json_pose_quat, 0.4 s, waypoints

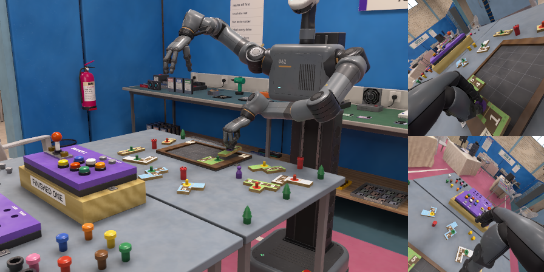R 490 -333 389, 0 0 -100, 100 0 0, 96, tips 17 -13 122, 29 106 123, 6 107 125, -13 40 67. L 336 -185 60, 2 -6 -100, -92 39 -4, 0, tips 16 -38 124, 24 -57 126, 6 -46 121, -14 -43 56. Base. Camera 1618 741 511, -74 -62 -25, -64 77 0
{"right": {"position": [0.490, -0.333, 0.389], "rotation": [0.001, -0.708, -0.707, 0.000], "gripper": 0.096, "thumb": [0.017, -0.013, 0.122], "index": [0.029, 0.106, 0.123], "middle": [0.006, 0.107, 0.125], "ring": [-0.013, 0.040, 0.067]}, "left": {"position": [0.336, -0.185, 0.060], "rotation": [0.011, 0.551, -0.834, 0.030], "gripper": 0.000, "thumb": [0.016, -0.038, 0.124], "index": [0.024, -0.057, 0.126], "middle": [0.006, -0.046, 0.121], "ring": [-0.014, -0.043, 0.056]}, "base": [0.000, 0.000, 0.000]}

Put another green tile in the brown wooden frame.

{"right": {"position": [0.490, -0.332, 0.389], "index": [0.029, 0.106, 0.124], "ring": [-0.013, 0.040, 0.068]}, "left": {"position": [0.335, -0.184, 0.052], "rotation": [0.032, 0.565, -0.823, 0.048], "thumb": [0.023, -0.063, 0.113], "index": [0.022, -0.034, 0.117], "middle": [0.006, -0.043, 0.119], "ring": [-0.013, -0.042, 0.056]}}
